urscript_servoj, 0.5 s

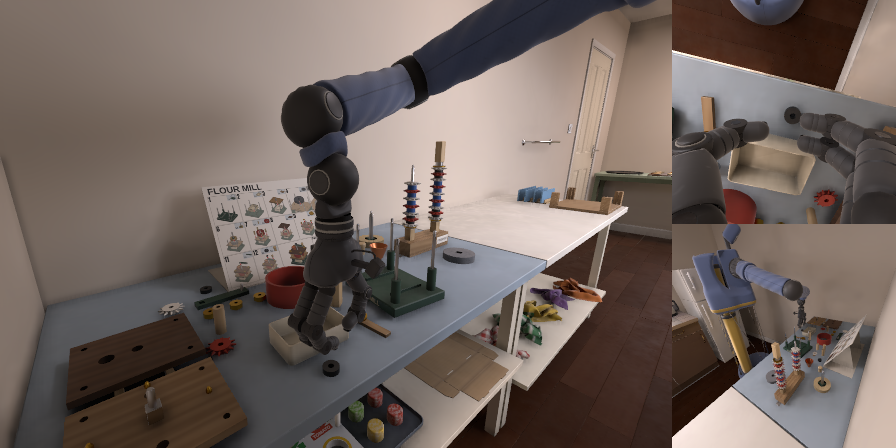R joints 54 70 -78 120 -77 -21 99, 518 -434 63, -1 0 -100, 80 60 -1, 34, tips 0 -29 159, 15 28 160, -15 28 160. Torso joints 798. Base. Camera 608 9 376, -19 -95 -25, -98 20 -1
servoj([0.9442, 1.2243, -1.3632, 2.0930, -1.3379, -0.3604, 1.7352])
rq_move(198)
set_thumb([0.000, -0.029, 0.159])
set_index([0.015, 0.028, 0.160])
set_middle([-0.015, 0.028, 0.160])
set_torso([0.798])
set_base([0.000, 0.000, 0.0000])

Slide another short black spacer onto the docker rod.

servoj([0.9240, 1.1938, -1.3691, 2.0513, -1.3079, -0.3899, 1.7058])
rq_move(197)
set_middle([-0.015, 0.027, 0.161])
set_base([0.000, 0.000, -0.0001])
